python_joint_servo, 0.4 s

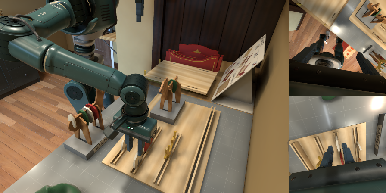R joints 99 95 -118 92 -91 72 -71, 323 -571 103, -1 1 -100, -93 38 1, 26. L joints 136 6 -100 106 -46 76 -91, 284 -51 375, 0 0 -100, 0 -100 0, 110. Torso joints 494. Base. Camera 373 -945 543, -5 83 -56, 100 8 2
right.servo_j([1.731, 1.659, -2.054, 1.600, -1.581, 1.257, -1.242])
right.gripper.move(0.026)
left.servo_j([2.380, 0.112, -1.747, 1.843, -0.796, 1.333, -1.580])
left.gripper.move(0.110)
torso.move(0.494)
base.move(0.000, 0.000, 0.000)

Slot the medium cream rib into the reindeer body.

right.servo_j([1.719, 1.661, -2.060, 1.606, -1.591, 1.231, -1.229])
